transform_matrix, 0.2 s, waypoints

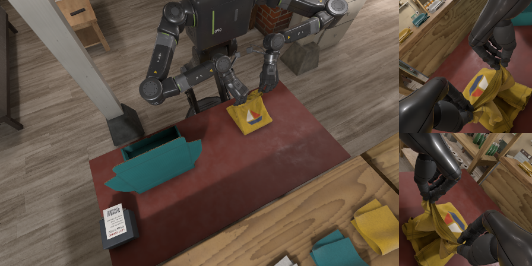R 340 -63 142, -6 5 -100, 90 43 -3, 0, tips 16 39 125, 22 53 126, 4 51 125, -12 47 122, -28 49 109. L 339 64 142, -6 -5 -100, -91 42 3, 0, tips 15 -40 124, 22 -50 126, 3 -48 124, -13 -46 122, -28 -48 109. Base. Camera 824 -473 932, -45 17 -88, 44 90 -5
right matrix: -0.424 0.904 -0.059 0.340 0.903 0.427 0.050 -0.063 0.071 -0.032 -0.997 0.142; gripper: 0.000; thumb: 0.016 0.039 0.125; index: 0.022 0.053 0.126; middle: 0.004 0.051 0.125; ring: -0.012 0.047 0.122; little: -0.028 0.049 0.109
left matrix: -0.418 -0.907 -0.057 0.339 -0.906 0.420 -0.049 0.064 0.068 0.031 -0.997 0.142; gripper: 0.000; thumb: 0.015 -0.040 0.124; index: 0.022 -0.050 0.126; middle: 0.003 -0.048 0.124; ring: -0.013 -0.046 0.122; little: -0.028 -0.048 0.109
base: 0.000 0.000 0.000

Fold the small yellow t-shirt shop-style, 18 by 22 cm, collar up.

right matrix: -0.423 0.903 -0.079 0.323 0.904 0.426 0.039 -0.064 0.069 -0.055 -0.996 0.116; thumb: 0.020 0.074 0.106; index: 0.019 0.031 0.116; middle: 0.005 0.041 0.120; little: -0.028 0.050 0.109
left matrix: -0.423 -0.903 -0.078 0.322 -0.903 0.427 -0.039 0.064 0.068 0.054 -0.996 0.115; thumb: 0.020 -0.075 0.105; index: 0.018 -0.029 0.116; middle: 0.005 -0.040 0.120; ring: -0.013 -0.047 0.122; little: -0.028 -0.049 0.109
